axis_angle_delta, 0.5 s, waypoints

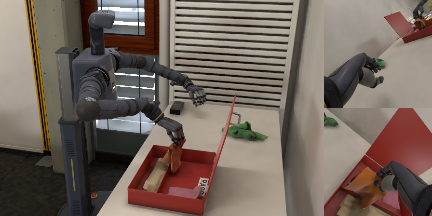R 465 -336 950, 17 -3 -98, 97 -19 18, 0, tips 15 43 124, 21 56 126, 4 54 125, -13 48 122, -27 50 110. L 581 267 904, 26 -53 -81, -50 64 -58, 18, tips 15 -30 124, 21 -63 125, 4 -63 125, -12 -64 121, -28 -66 109. Base. Camera 482 -1881 1747, -5 92 -38, 100 6 0

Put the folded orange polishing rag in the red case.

right position: 1.2 -0.3 -2.9; rotation: 0.17 0.98 -0.01 3.9; thumb: 0.4 2.5 -1.2; index: -0.1 -1.7 -0.7; middle: 0.1 -0.7 -0.3; little: 0.0 0.0 0.0
left position: 0.0 0.0 0.0; rotation: -0.21 -0.40 -0.89 0.1; gripper: 1.8; thumb: 0.0 0.0 0.0; index: 0.0 0.0 0.0; middle: 0.0 0.0 0.0; ring: 0.0 0.0 0.0; little: 0.0 0.0 0.0
base: 0.0 0.0 0.0
